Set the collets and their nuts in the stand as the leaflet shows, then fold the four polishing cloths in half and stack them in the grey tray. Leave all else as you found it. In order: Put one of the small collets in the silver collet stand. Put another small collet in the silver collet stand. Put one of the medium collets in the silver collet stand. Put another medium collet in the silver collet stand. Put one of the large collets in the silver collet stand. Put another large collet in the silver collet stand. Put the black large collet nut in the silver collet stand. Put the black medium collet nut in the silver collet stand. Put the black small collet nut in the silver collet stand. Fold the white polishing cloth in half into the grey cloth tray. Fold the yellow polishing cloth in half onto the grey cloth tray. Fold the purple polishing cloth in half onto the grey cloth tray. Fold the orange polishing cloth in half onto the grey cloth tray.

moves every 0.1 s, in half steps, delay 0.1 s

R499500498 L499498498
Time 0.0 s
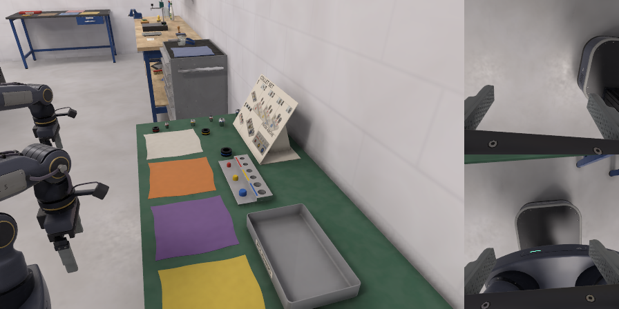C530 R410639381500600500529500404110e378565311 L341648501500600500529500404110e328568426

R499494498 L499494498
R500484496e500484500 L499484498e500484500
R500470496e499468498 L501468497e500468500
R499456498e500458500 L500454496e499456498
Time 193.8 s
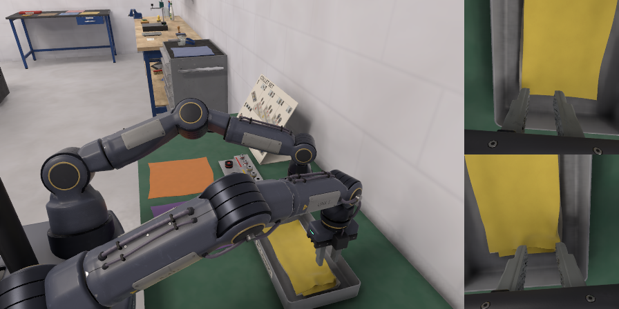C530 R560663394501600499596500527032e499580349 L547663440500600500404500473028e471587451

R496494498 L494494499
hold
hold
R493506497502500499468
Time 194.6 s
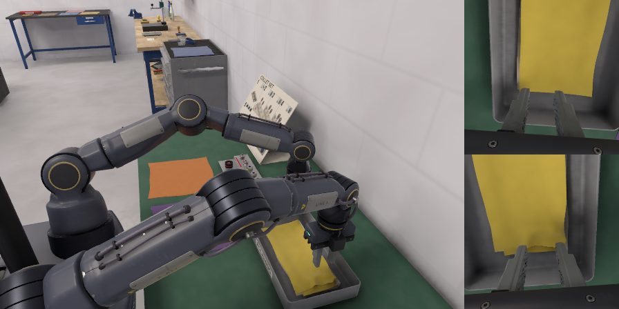C530 R557666393501600500596499527020e499578347 L546662440500600500404500473028e470586452

R479530482
R480532484
R485532488
R493532493
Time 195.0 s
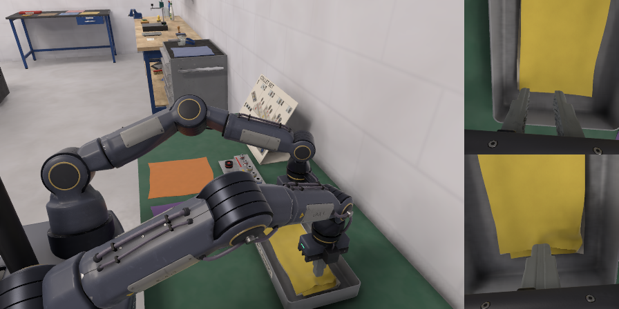C530 R554673390500600501596500527000e500578345 L546662440500600500404500473028e470586451

R499526498
R502520499
R502514499
R499508498
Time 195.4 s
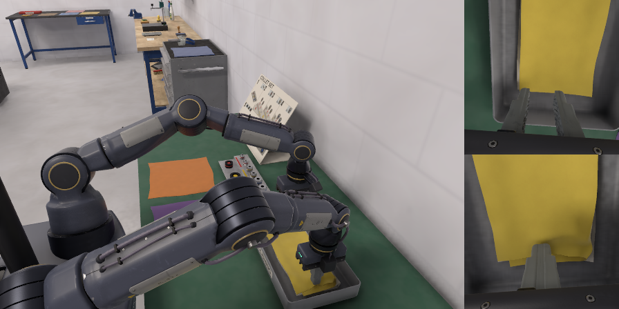C530 R554678389500600500596500527000e501581345 L547662440500600500404500473028e470586451

hold
hold
hold
hold
R501498502
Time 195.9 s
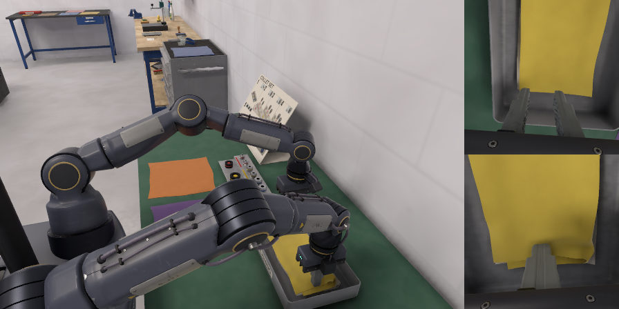C530 R554679389500600500596500527000e501581345 L546662440500600500404500473028e470586451

R507498503
R512498504
R515498505
R517498504
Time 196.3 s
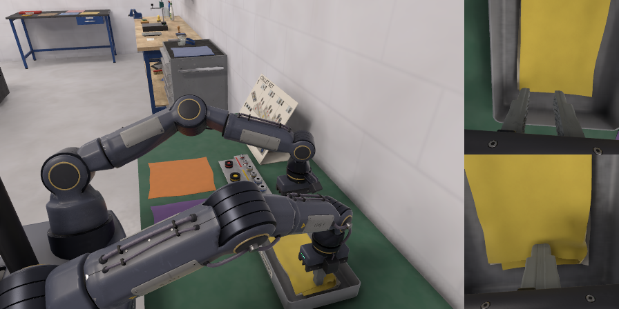C530 R556679390500600501596500527000e501583346 L546662440500600500404500473028e470586451

R517498504
R517498504
R515500505
R515498505
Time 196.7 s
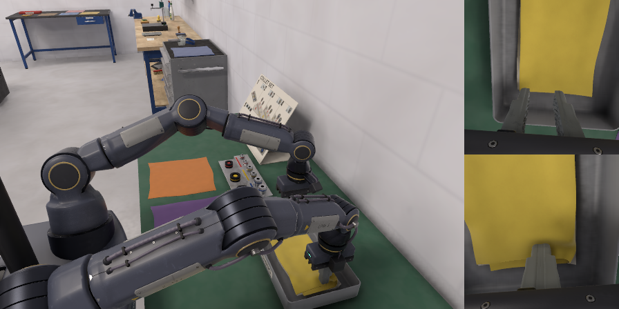C530 R560679391500600500596500527000e502587348 L546662440500600500404500473028e470586451

R515498505
R515498505
R514498503
R509498503
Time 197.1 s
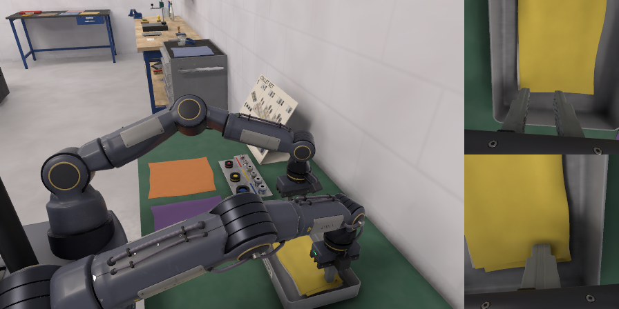C530 R564679392500600500596500527000e503592350 L546662440500600500404500473028e470586452

R506498501
hold
hold
hold
R497486499499500498500
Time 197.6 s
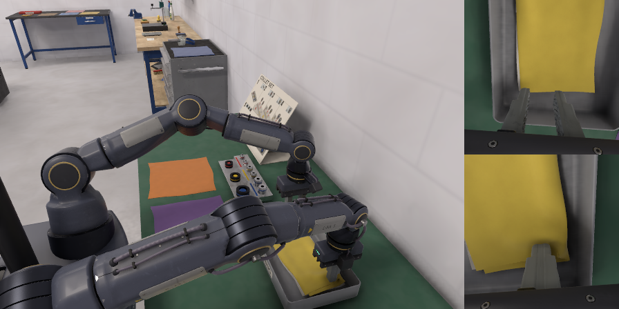C530 R565679392500600501596500527000e503594351 L546662440500600500404500473028e470586452

R497470499
R489452502
R483444504498500501500
R477446505
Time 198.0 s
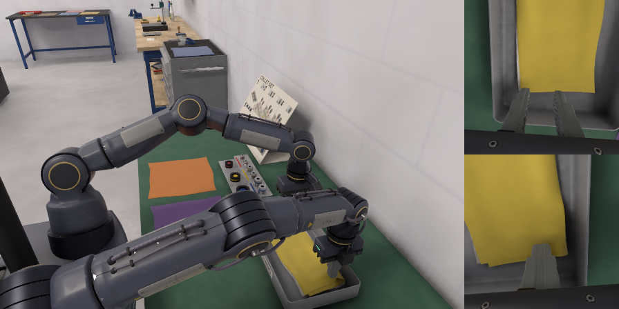C530 R565674393501600500596500527000e502589350 L547662440500600500404500473028e470586452

R474452505
R479464504
R485476503
R491488501
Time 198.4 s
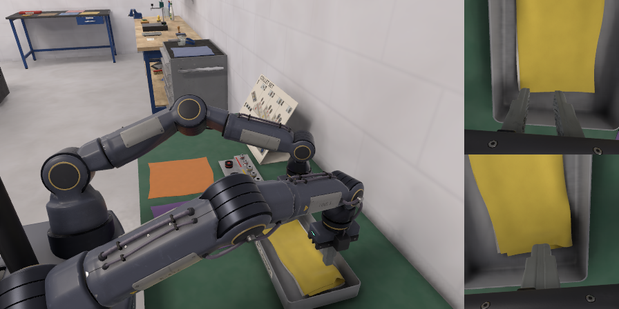C530 R560664394500600499596500527000e500581349 L546662440500600500404500473028e470586452

hold
hold
R479498504500500500540 L479498504502500499516
R457496511500500500540 L457498511
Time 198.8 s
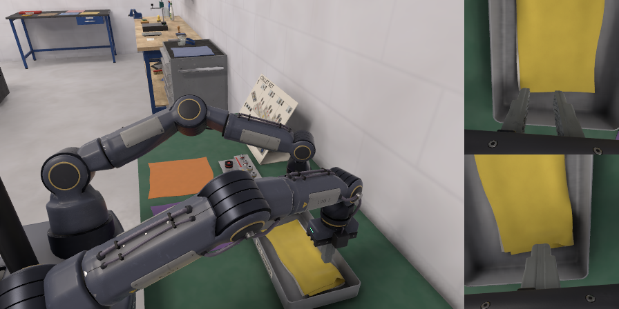C530 R559663394500600499596500527000e499579349 L546662440500600500404500473028e469585453

R432494520502500499540 L433496522e458460553
R416496525502502499540 L417496527
R407496529500502500537 L409496528
R409496528 L409496525
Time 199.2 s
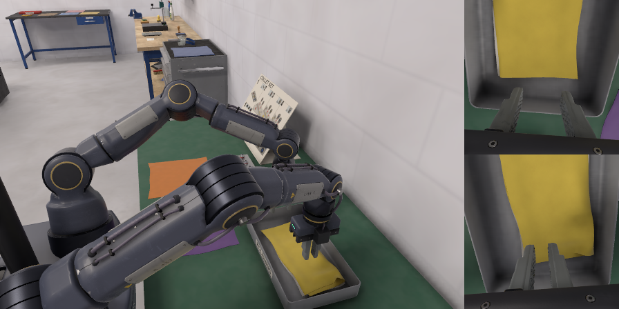C530 R545662399501600500596499526029e493568348 L532662444501600501404501473044e458574464

R409496528 L409498528
R409496528 L409498528
R406496527 L409496528498502501500
R407498526 L410496527
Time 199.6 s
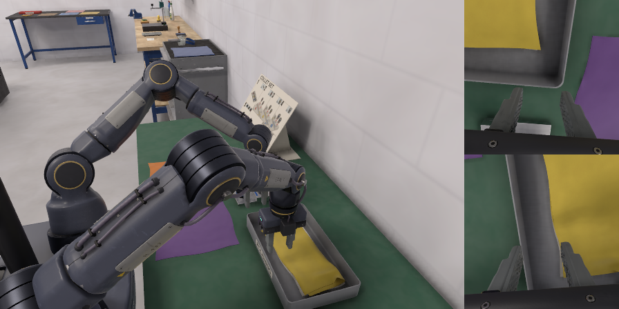C530 R526662405501600499597500526044e486560351 L513662450501600501404501474044e445564471

R410496527 L410496527
R410498527 L410498527
R411502528 L413504527e439474520
R414510529501502502500 L416512528e443480518
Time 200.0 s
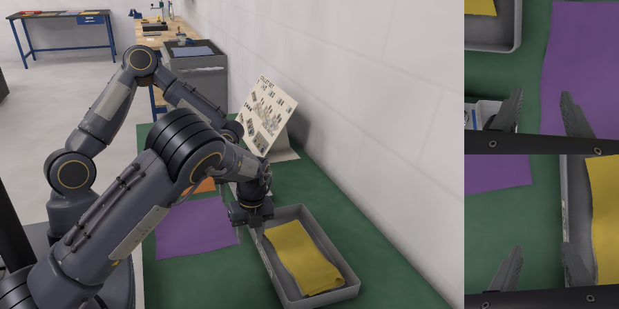C530 R509661410501600499597500526044e481555354 L496661456501600500403501474044e434558474

R415522531 L418522531e450486515
R419532533 L421532532
R422538534 L423536533
R423538533 L423538533
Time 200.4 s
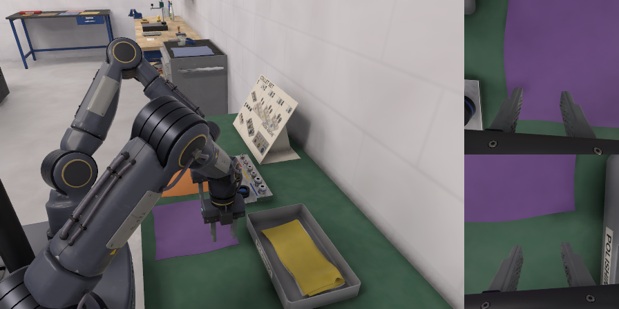C530 R491666417500600500597500525044e475554361 L479666462501600500403501474044e423554478

R428534529 L430534531
R438530526 L438528526
R454522518 L455520519
R467516512 L467516512
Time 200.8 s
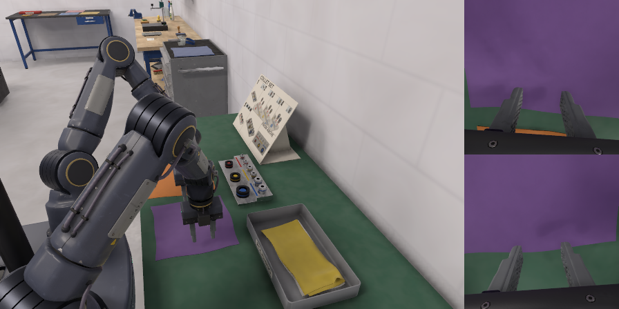C530 R476674424500600500597500525044e469557373 L463674470500600500403500474044e416554480

R483506506 L482506505
hold
R499498498 L499498498
hold
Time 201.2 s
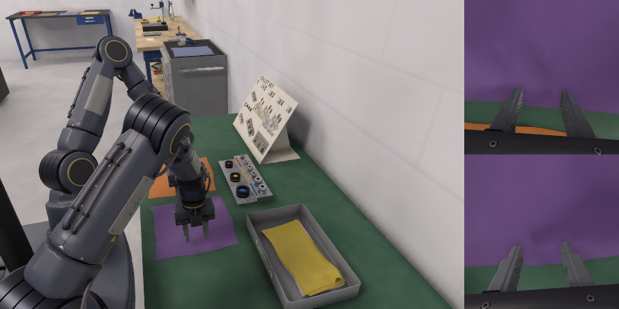C530 R472676426500600500597500525044e468558374 L460676471500600500403500474044e415554480

hold
hold
L501498497
hold
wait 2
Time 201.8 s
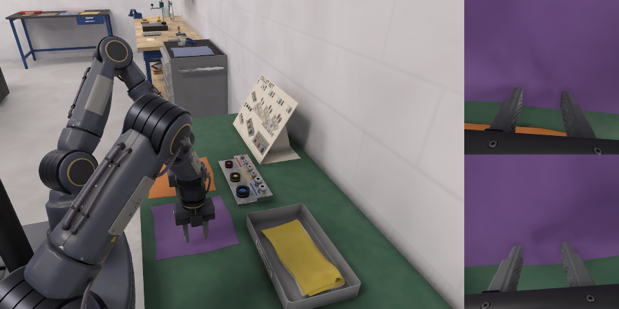C530 R473676426500600500597500525044e468558374 L461676471500600500403500474044e415554481

R498502497 L499502498
R499508498 L499508498
R499514498502498499500 L497514499
R499518498 L497516499
R499518498 L497516499
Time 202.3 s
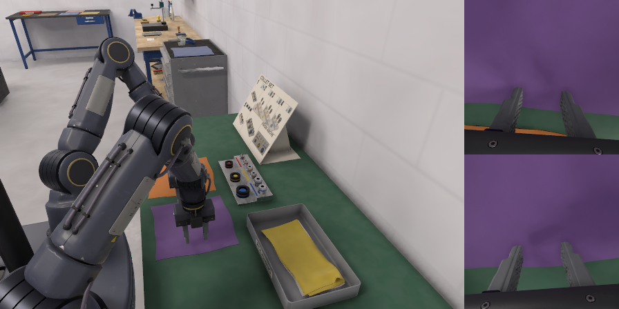C530 R473678426500600500597500526044e468559375 L460678471500600500403500474044e417556482

R499516498 L498514501
R501512497 L497510499
R501508497500498500500 L499506498
hold
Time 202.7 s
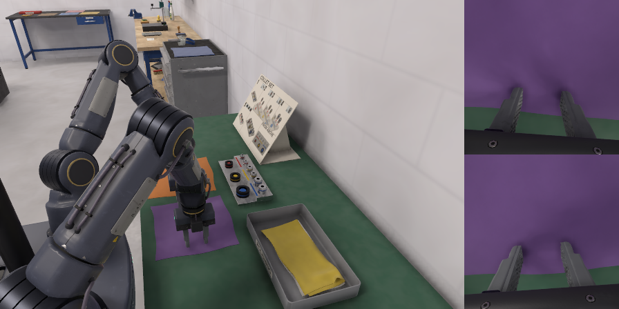C530 R473681426500600500597500526044e469561377 L460681472500600500403500474044e418557482

hold
hold
R499500498 L498500497
R499502498 L498502497
R498504497
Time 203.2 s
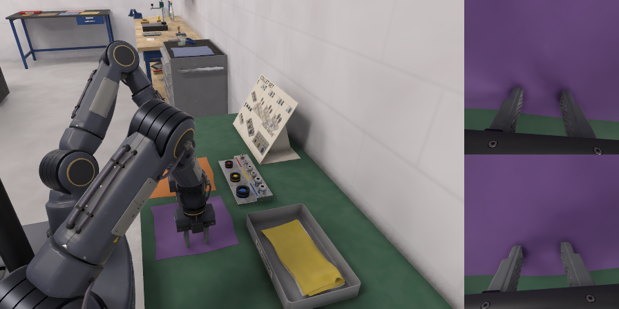C530 R473682426500600500596500527044e469561377 L460682472500600500403500474044e418558483

R498504497 L499502498
R498506497 L499504498
hold
hold
R499504498
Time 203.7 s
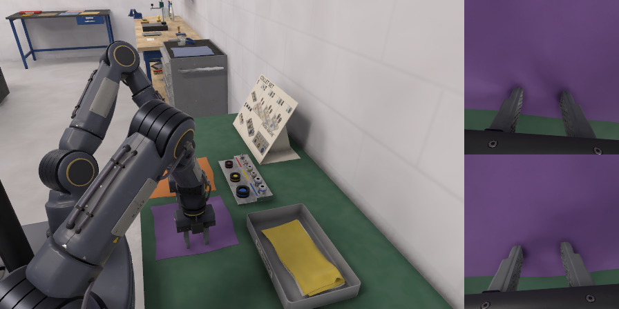C530 R473682426500600500596500527044e469562377 L460682472500600500403500474044e419558483

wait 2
R498504497500500500490 L499504498500500500490
R498504497500500500490 L499502498500500500490
R499504498502500499490 L499502498500500500490
hold
R499504498500500500490
R501502497500502500490 L499504498500500500490
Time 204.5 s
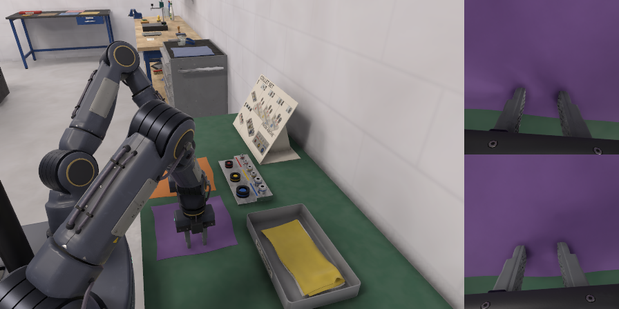C530 R472682426500600500596500527036e469562377 L460682472500600500403500474035e419558483

R501504497502502499490 L499504498500500500490
R501504497502500499490 L498502497500500500490
R501504497500500500490 L499502498500500500490
R501504497500500500491 L499504498500500500491
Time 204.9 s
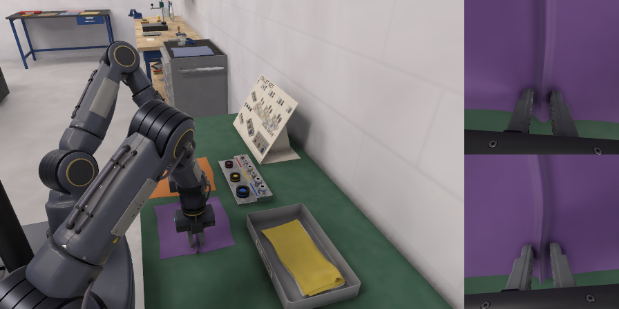C530 R472682426500600500596500526018e469562377 L460682472500600500403500474017e419558483

R501504497499500498492 L499504498500500500492
L496502498500500500495
hold
hold
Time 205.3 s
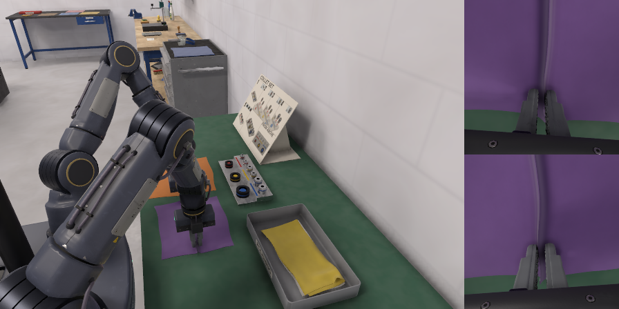C530 R472682426500600500596500526009e469562378 L460682472500600500403500474008e419558483

L498504497
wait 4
L498502497500500500490
hold
hold
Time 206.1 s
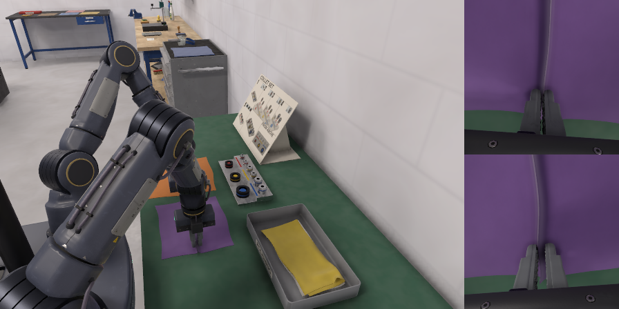C530 R472682426500600500596500526009e469562378 L460682472500600501403500474002e419558482

L498504497
hold
hold
hold
hold
L498502497
hold
hold
L498504497
hold
hold
R501506497
hold
R501504497
hold
hold
L498502497
hold
hold
L498504497
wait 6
L498502497
hold
hold
L498504497
hold
hold
hold
hold
R501506497
hold
R501504497 L498502497
hold
hold
hold
R501502497 L498504497
R501500497
R501500497502500499495
hold
hold
hold
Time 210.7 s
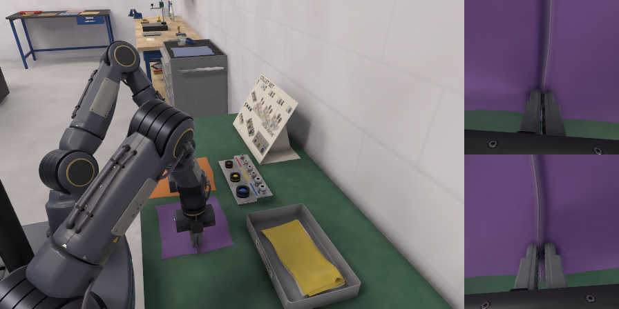C530 R473682426500600500596500526008e469561377 L460682472500600501403500474002e419558482

hold
hold
R499500498500500500510
hold
hold
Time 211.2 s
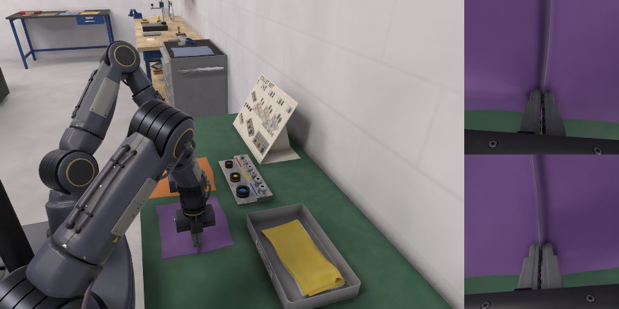C530 R473682426500600500597500526011e469562377 L460682472500600501403500474002e419558482

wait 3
R498500497500500500494
R498500497500500500494
R498500497500500500494
hold
hold
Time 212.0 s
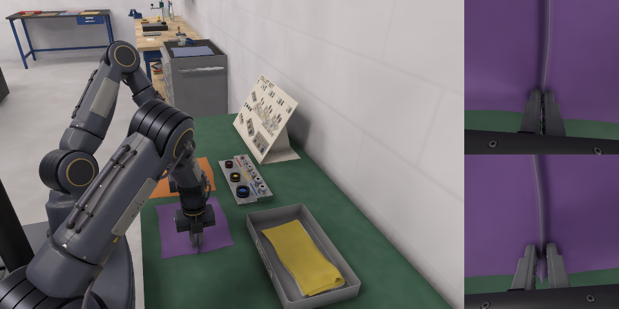C530 R472682426500600500596500526003e468561377 L460682472500600501403500474002e419558482

R499500498500500500495
hold
hold
hold
hold
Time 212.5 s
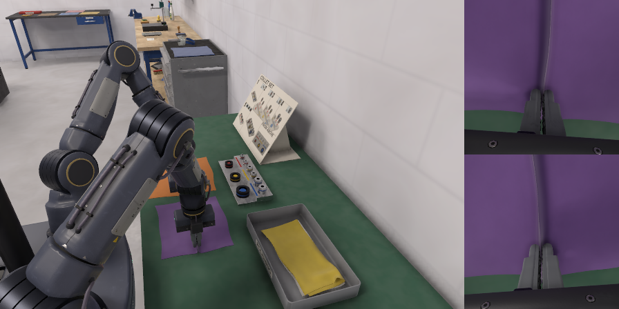C530 R472682426500600500596500526002e469562378 L460682472500600501403500474002e419558482

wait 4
R499486498 L498490497
R501468497 L498472497
R499448498 L499450498
R498436497 L496436498
R499428498 L497430499
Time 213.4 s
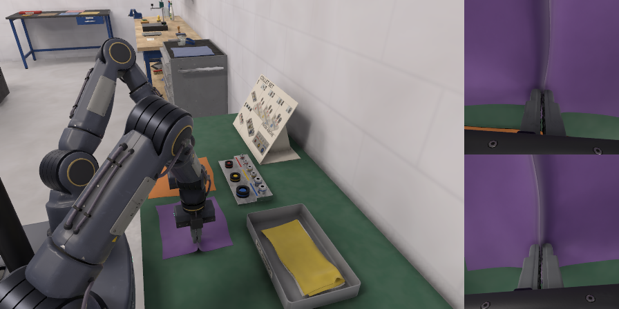C530 R473675426500600500597500526002e467556373 L460675472500600501403500474002e413552479

R499428498 L499430498498500501500
R501430497 L499430498
R500432496 L499430498
R501434494 L500432496
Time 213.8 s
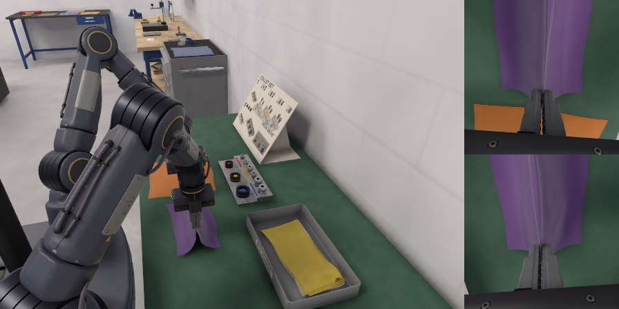C530 R473661426500600500597500526002e466551367 L460662472500600500403500474002e407546474

R503440491500498500500 L502440492500498500500
R513450480 L510450482
R523466469 L521464470
R534482457 L531480456
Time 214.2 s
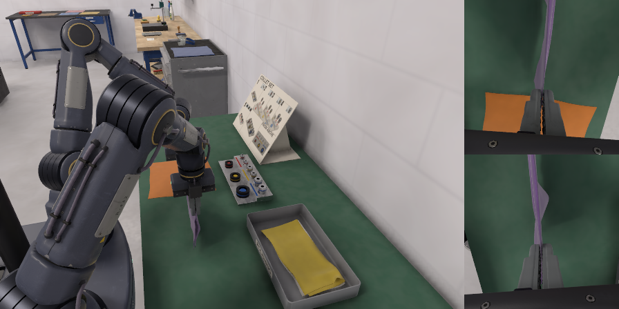C530 R474649424500600500596500527002e464545360 L461649470500600500404500473002e401541468

R539492446500498500500 L536492448500498500500
R543498441 L537498443
R541498442500498500500 L540498444500498500500
R543498444 L540498444500498500500
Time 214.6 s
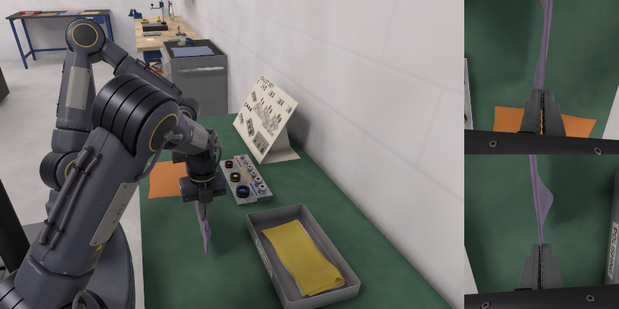C530 R483647413500600501596500528002e468542349 L469647459500600500404500472002e408542468

R543500441 L540498444
R543498441500498500500 L540498441500498500500e547518506
R543498441 L540496441e548518505
R543498444499498498500 L540498444500498500500
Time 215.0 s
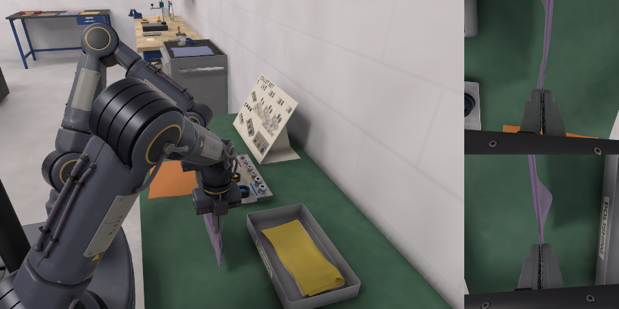C530 R492646401500600501596500529002e470542340 L478647447499600499404499471002e418545469

R543498444 L540498444
R544500443 L539498442501498497500
R543498444500498500500 L537496443
R538498447 L536498448500498500500
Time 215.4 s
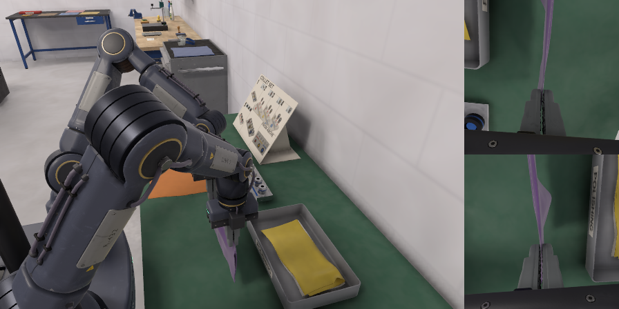C530 R502646390500600501595500530002e472541333 L487646435500600500405500470002e428548467

R533498455 L531498456
R524498468 L522498467500498500500
R516498478499498498500 L514498477
R506498487 L507498488
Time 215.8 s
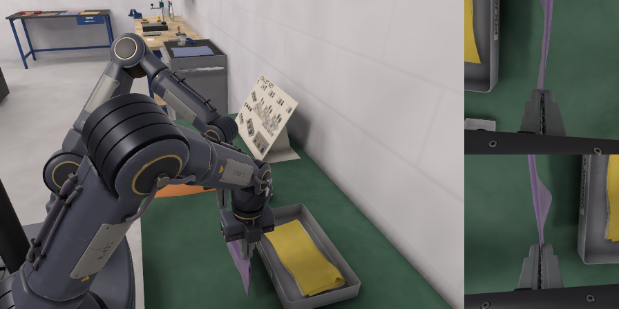C530 R508646382500600501595500531002e472542328 L493646427500600500405500469002e435550464

hold
R499500498
L497500499
hold
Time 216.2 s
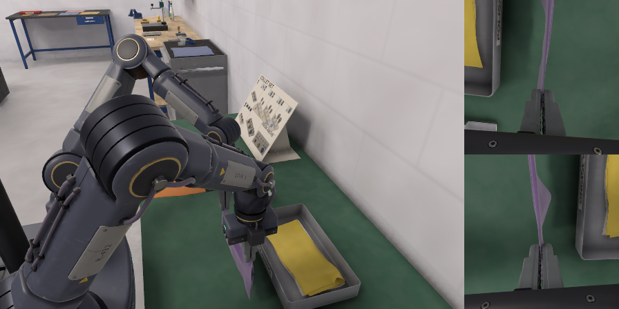C530 R509646381501600500595499532002e472542328 L494646426500600499405500469002e436550464

hold
hold
L497500502
hold
hold
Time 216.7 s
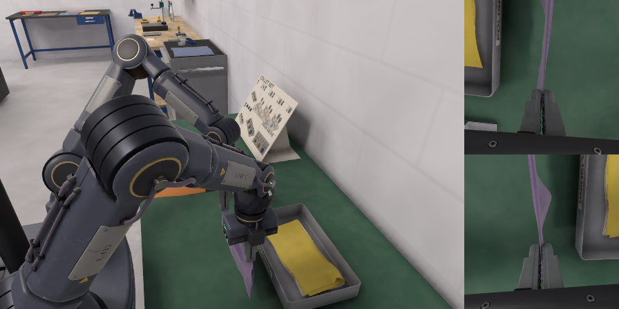C530 R509646381500600501595499532002e472542328 L494646426500600499405500469002e436550464

L497498499
hold
R499498498 L500498500
R507498500 L508500502
R518500503 L517500504
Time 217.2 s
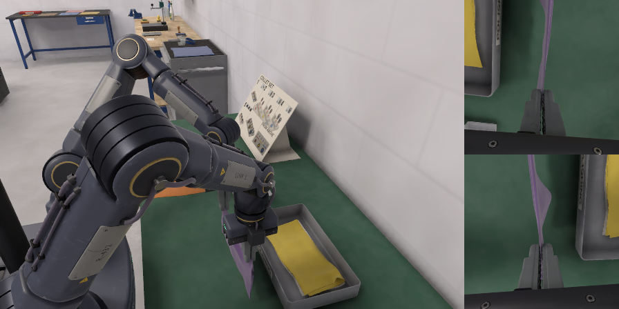C530 R509646381501600501595499532002e473542328 L494646426500600499405500469002e436551464

R532502506 L530502507
R540502507500500500500 L540502507
R545504507 L544502510
R548502507 L546500509502498499500
